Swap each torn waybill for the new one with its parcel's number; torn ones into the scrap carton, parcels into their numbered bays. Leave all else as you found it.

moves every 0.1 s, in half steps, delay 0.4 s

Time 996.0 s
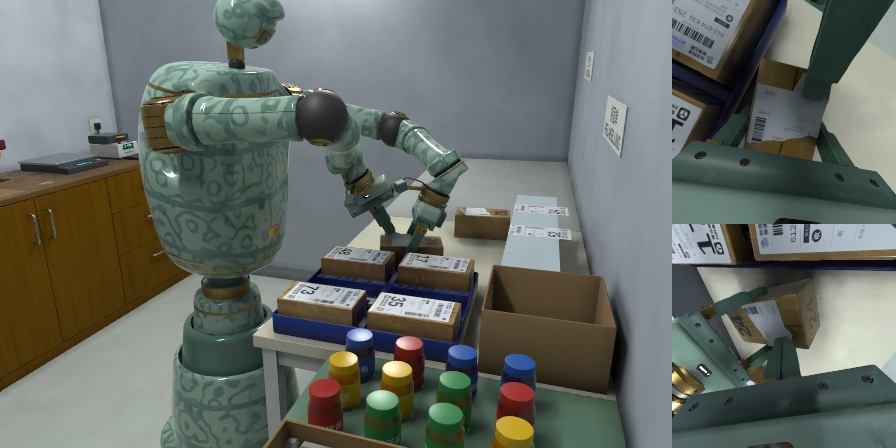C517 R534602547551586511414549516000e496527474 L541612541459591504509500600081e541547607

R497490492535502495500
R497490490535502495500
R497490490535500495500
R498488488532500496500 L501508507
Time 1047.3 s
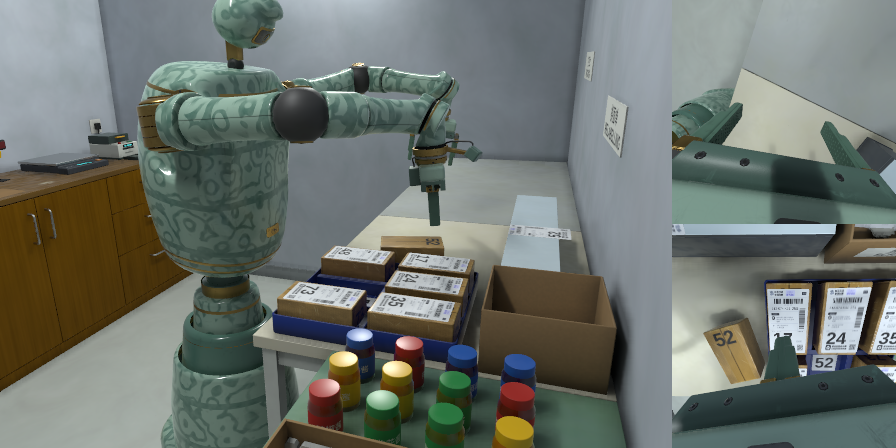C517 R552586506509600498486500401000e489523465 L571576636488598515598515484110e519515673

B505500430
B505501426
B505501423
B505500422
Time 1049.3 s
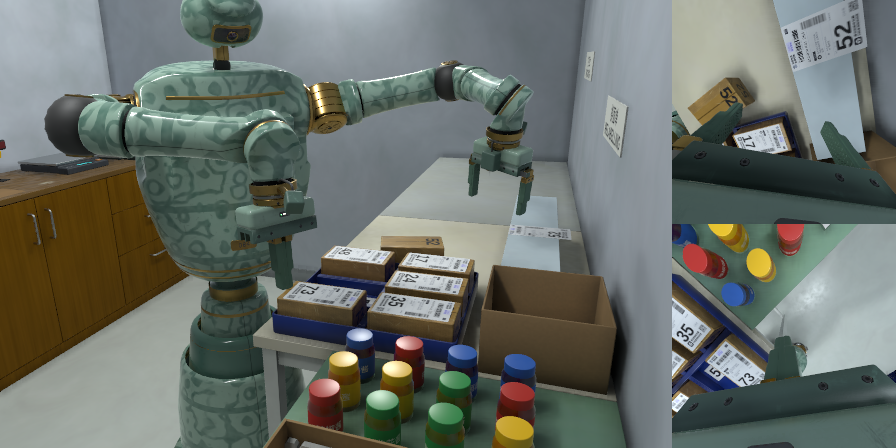C517 R482586433505600493423500437000e407524446 L585577515501598519561515422110e572515576

L539506522503478499500
L578514542506458496500
L594518551508452497500
L594520551508450497500e504516491
L587524542506456496500
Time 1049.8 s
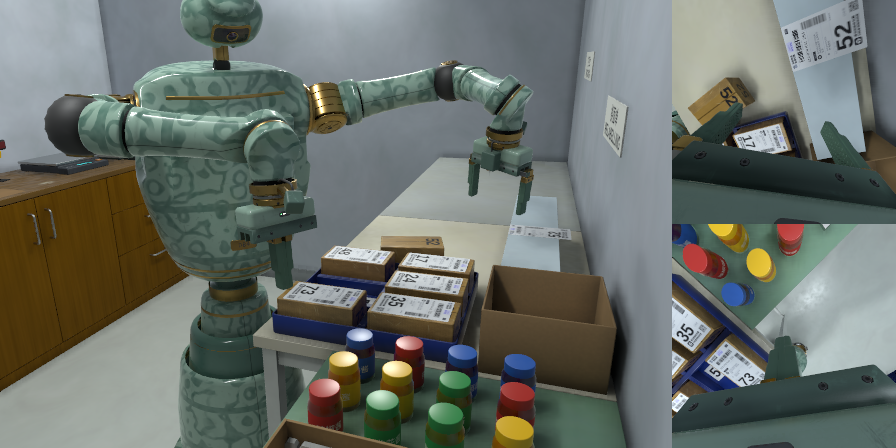C517 R482586433505600493423500437000e407523446 L584576515501598519561515422110e572515576

L578532532506466496500
L564542513503480497500
L546550497502492496500e502534451
L526536493e502530468
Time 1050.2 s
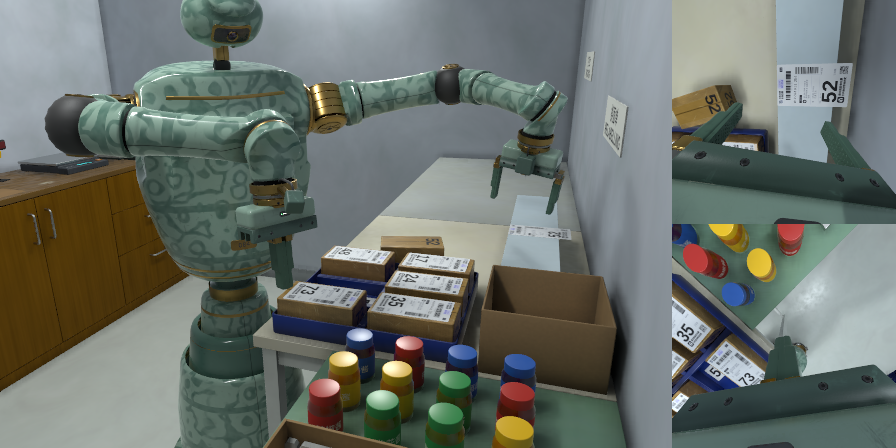C517 R482586433505600493423500437000e407524446 L603580525495597523584517448110e572518576

L507518499e502512490
L500504500e501498498
hold
L500500500500500500500
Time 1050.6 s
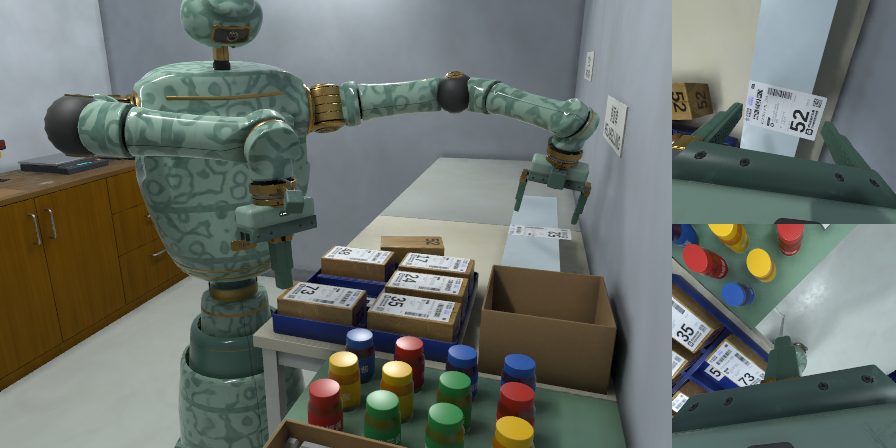C517 R482586433505600493423500437000e407523446 L617589528492596525592517464110e573523566

hold
hold
hold
L498504504501500503500
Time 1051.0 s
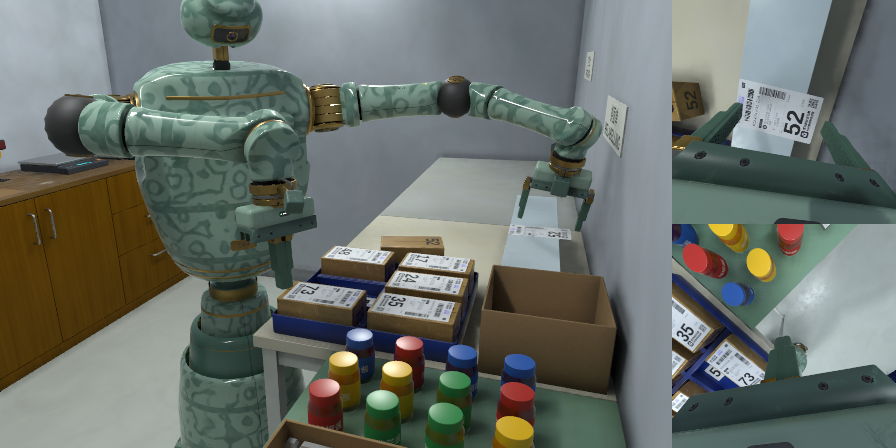C517 R482586433505600493423500437000e407523446 L618592527493597525592516464110e573524564

L498512504500500504500
L499516502502500505500
L497516501502500505500
L495516502502500505500
L494516504502500505500
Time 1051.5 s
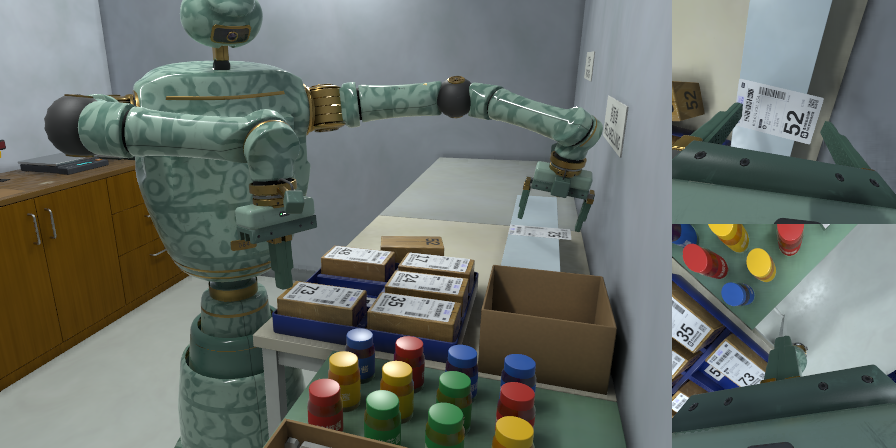C517 R482586433505600493423500437000e407524446 L618592528492596526592517464110e573525564

L492518503501500507500
L492518503502500505500
L494512504
L497500503
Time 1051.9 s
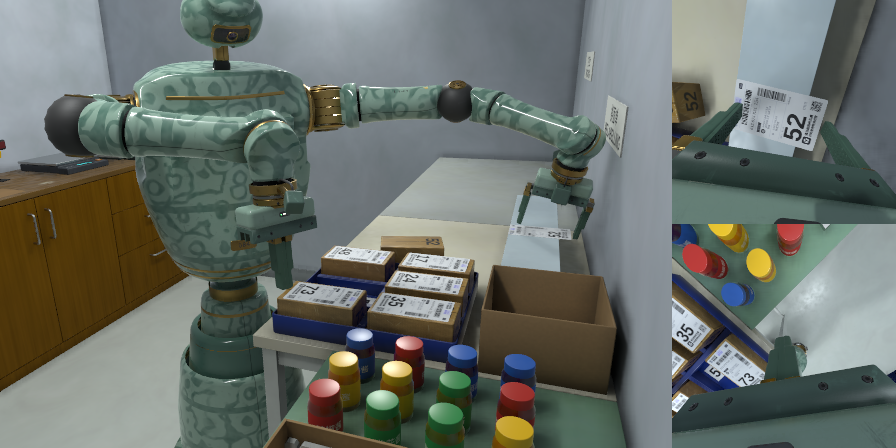C517 R482586433505600493423500437000e407524446 L618596528488596527591522465110e572527561

L497488501
L497480501e503500508
L497474501499500502500
L497474503
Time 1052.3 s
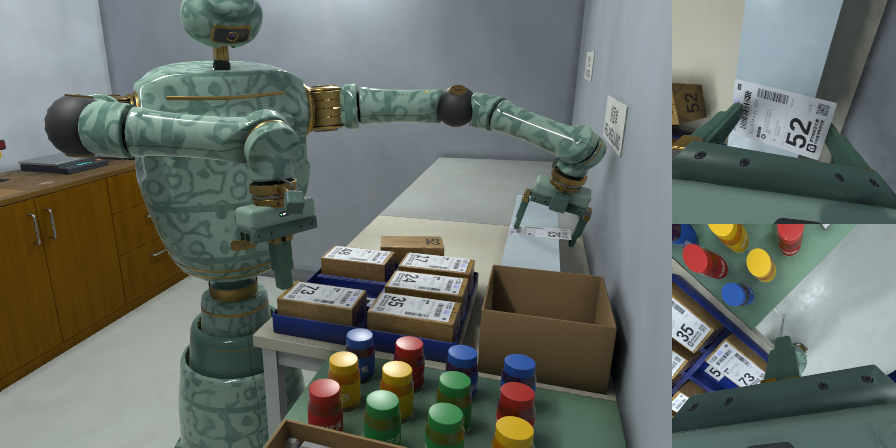C517 R482586433505600493423500437000e407524446 L617600528484595529590525465110e572529559

L494474504500500500500
L490476503
L487478506499500497500
L483480506
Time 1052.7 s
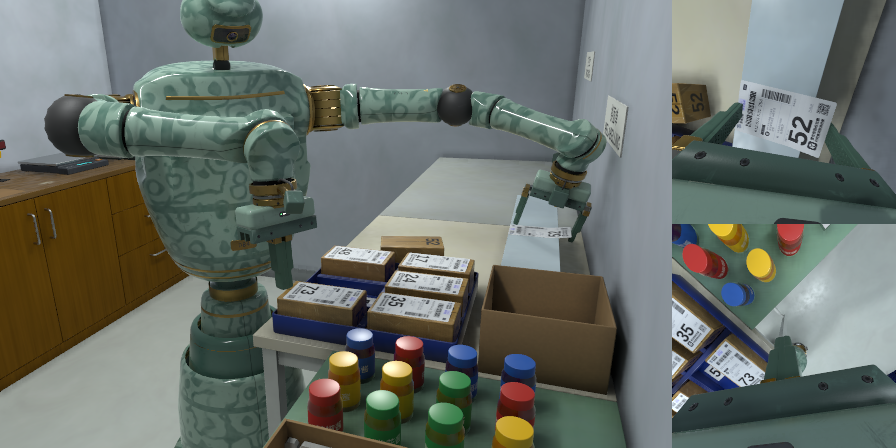C517 R482586433505600493423500437000e407523446 L616596529484595528590526465110e572528561

L479484509498500495500
L477488508497500490500
L479494509496500490500
L484498508496500490489
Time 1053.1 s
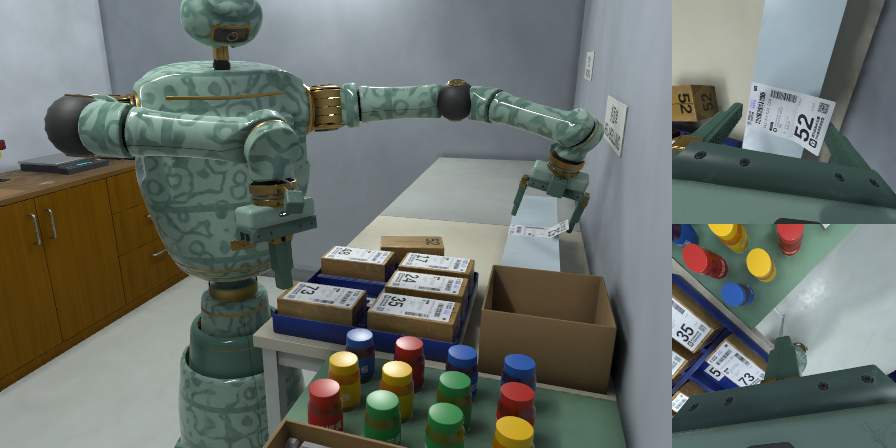C517 R482586433505600493423500437000e407524446 L614591529485595528590525464110e573526565

L499500502
L513502494499500497478
L519504490
L520504493499500497478
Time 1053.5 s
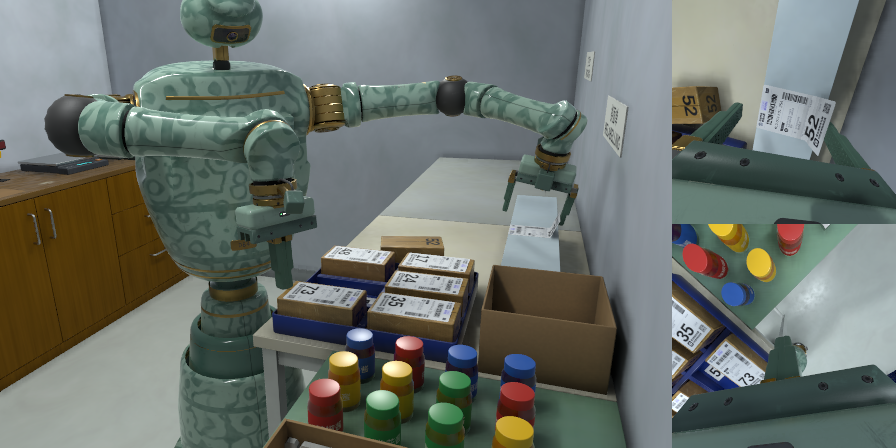C517 R482586433505600493423500437000e407524446 L610589531491596526591518464110e573524575

L520502493
L522500494499500497478
L521502491
L521504491499500497478
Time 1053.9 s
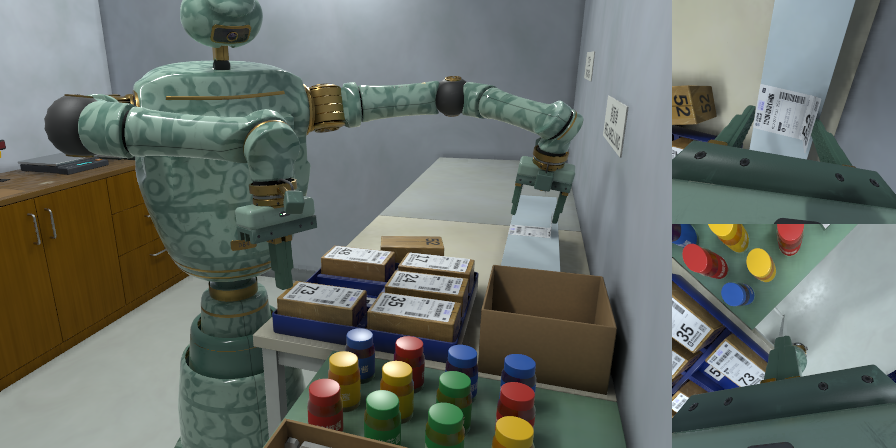C517 R482586433505600493423500437000e407524446 L612589530494597525592515464077e573524575

L520502493
L519500495
L512500496
hold
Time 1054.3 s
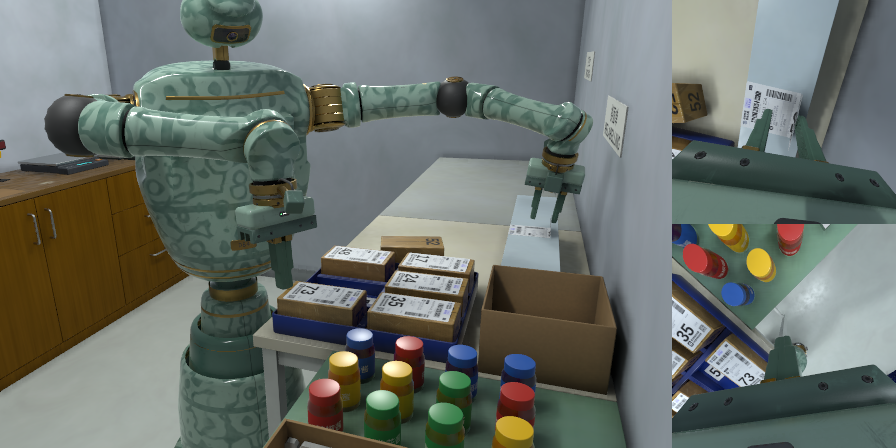C517 R482586433505600493423500437000e407523446 L617590528496597524592513464033e573525570

hold
L499498502500500500489
hold
hold
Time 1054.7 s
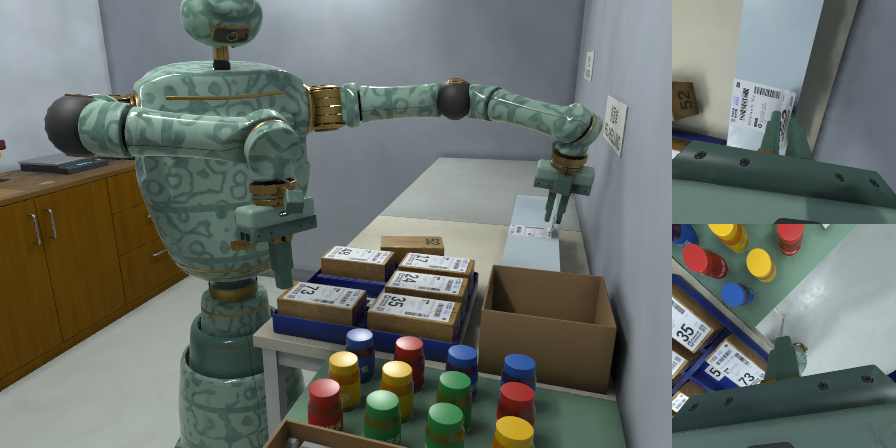C517 R482586433505600493423500437000e407523446 L620591527496597524592513464011e573526565

L498498499
hold
hold
hold
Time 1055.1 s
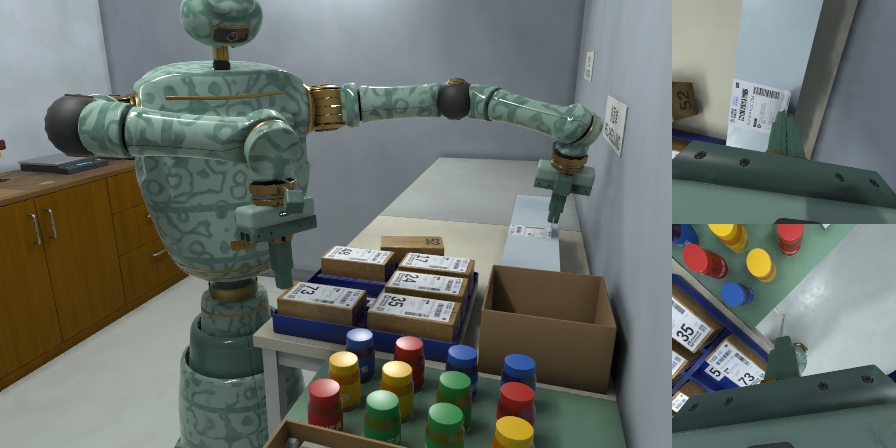C517 R482586433505600493423500437000e407523446 L621591527496597524592513464000e573526565

hold
L492478503
L485456505
L477444508
L472446510
L478442511
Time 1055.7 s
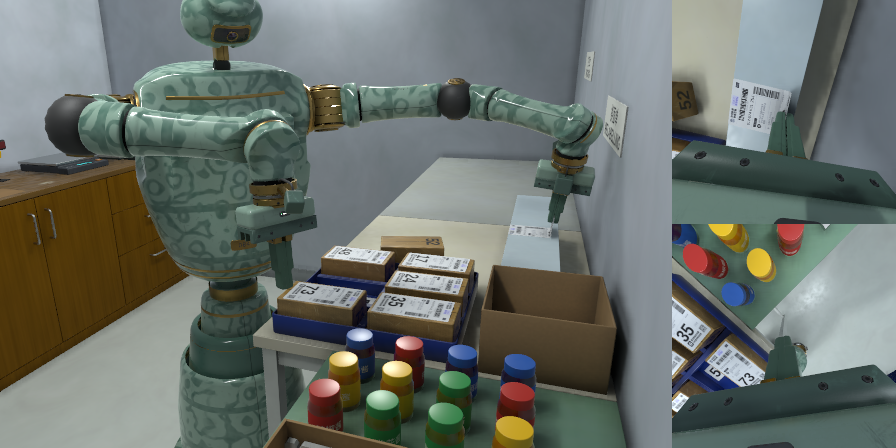C517 R482586433505600493423500437000e407523446 L621591527496597524592512464000e573526565

L482434508
L476426501499508502500e494470515
L467426491497520501500e491460516
L453450479493538501500e496476520
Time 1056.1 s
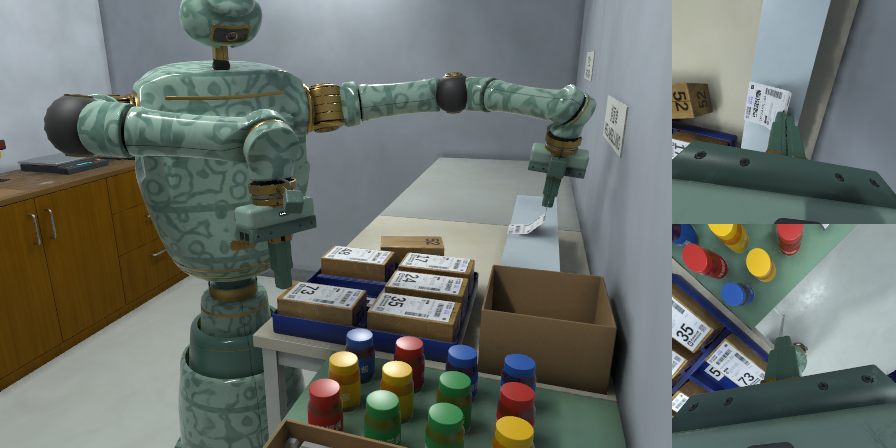C517 R482586433505600493423500437000e407523446 L616580528497597524592512463000e573522572

L441478465491554505500e496494520
L437492459491560507500
L435496458490562504500
L433494458490562504500
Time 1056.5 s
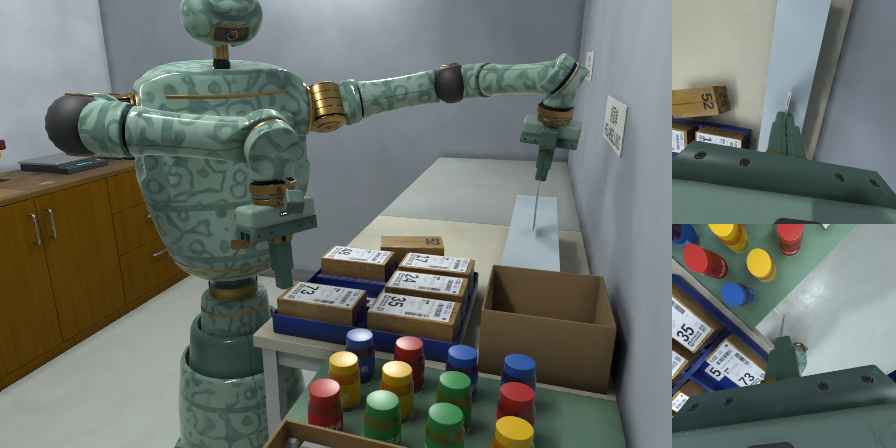C517 R482586433505600493423500437000e407523446 L611565528498597522589511457000e572515576

L432496460489562506500
L433498458489562506500
L431498457490562504500
L429498456490564503500
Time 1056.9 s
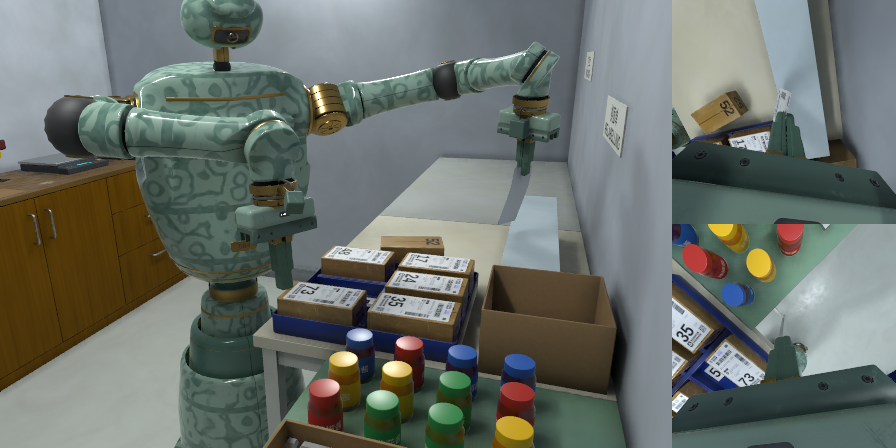C517 R482586432505600493423500437000e407524446 L598562520504599515562509422000e571515580

L429498456493564501500
L432498455496562498500
L430502454497562497500
L429502456499564493500
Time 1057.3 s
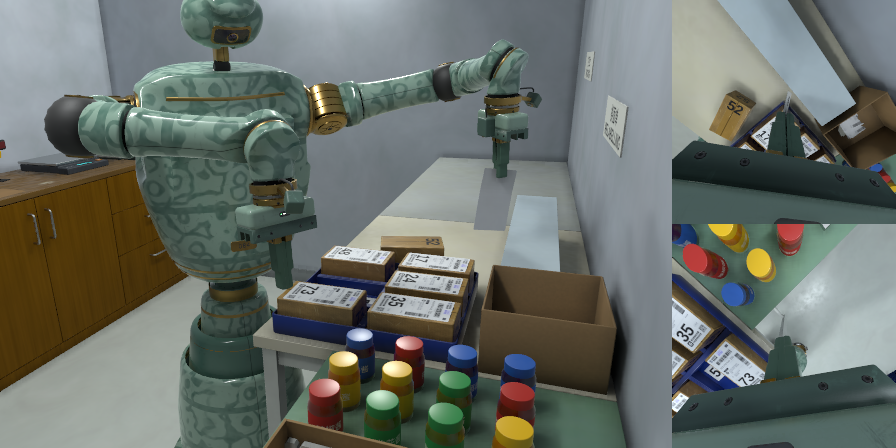C517 R482586433505600493423500437000e407524446 L583561511506600505520504402000e572516580

L429502458497562490500
L429502456500562489500
L429504456500562489500
L429504456500562489500
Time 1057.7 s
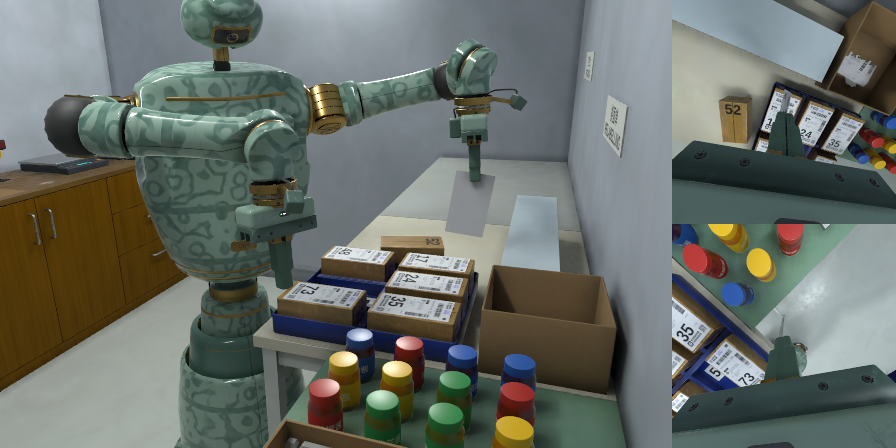C517 R482586433505600493423500437000e407524446 L568561501508600499472501404000e572515574

L431504457499560487500
L433504458499560487500
L434504460498560484500
L438506462497560481500
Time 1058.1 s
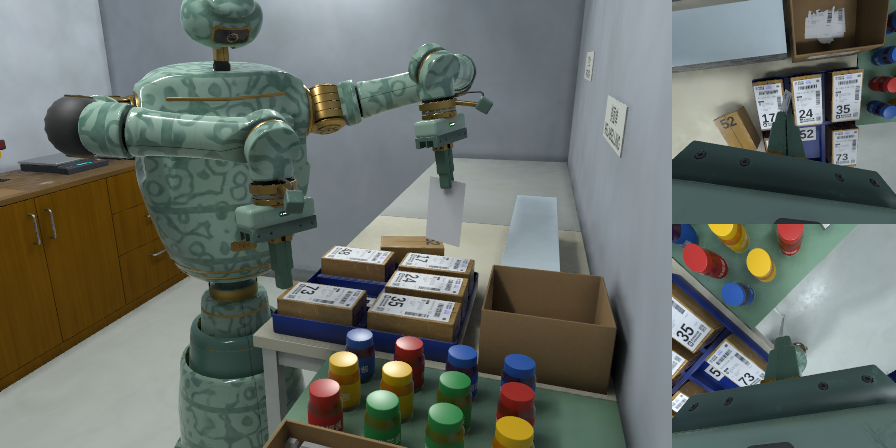C517 R482586433505600493423500437000e407524446 L552562492514599493431505428000e571513563

L440508463497560481500
L442508463495560481500
L443508464493558480500
L444510467494558478500
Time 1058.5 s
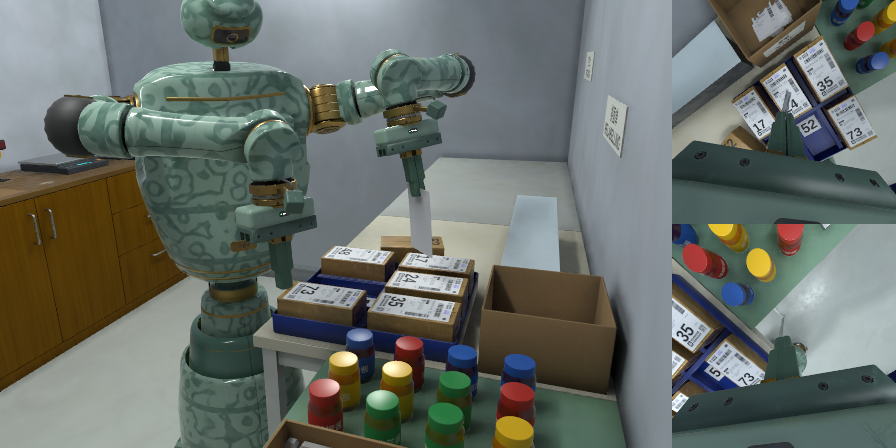C517 R482586433505600493423500437000e407524446 L537563483520597485407514467000e568512551

L444510467492558477500
L444510467492558477500
L444510467492558477500
L443510466492558477500
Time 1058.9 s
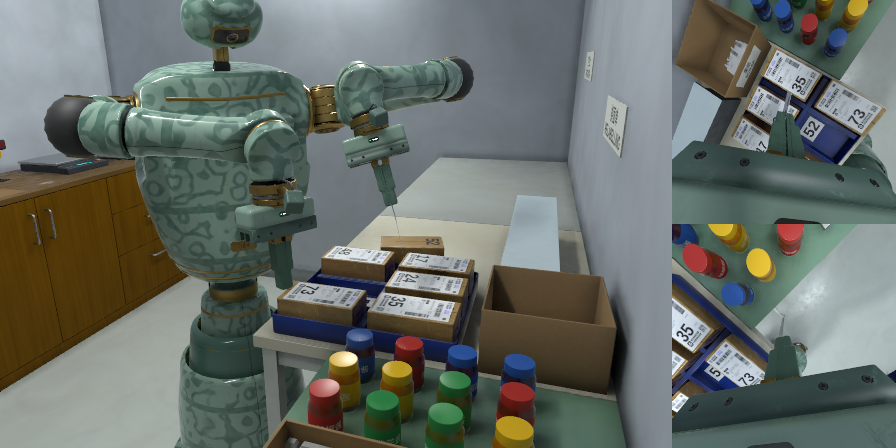C517 R482586433505600493423500437000e407524446 L525565475524593471405528510000e564514540

L444510467493554480500
L451510472494536487500
L460508477496516494500
L475504488499506497500
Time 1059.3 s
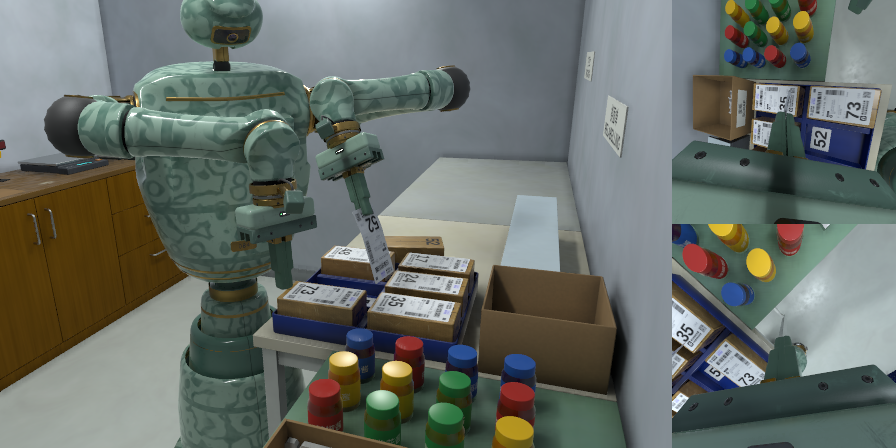C517 R482586433505600493423500437000e407524446 L512568467524586455424545547000e561519531

L489502495
L496500498
hold
hold
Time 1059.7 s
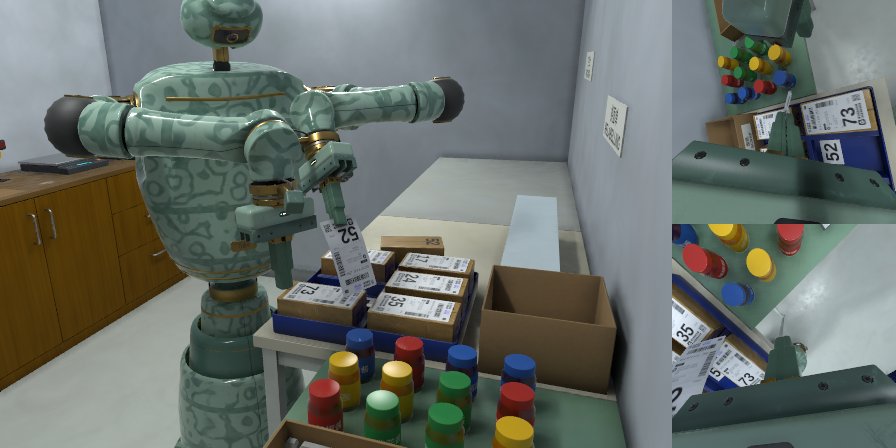C517 R482586433505600493423500437000e407524446 L502570460519582446445554564000e556523523

hold
B500500503
B499500510
B499500522
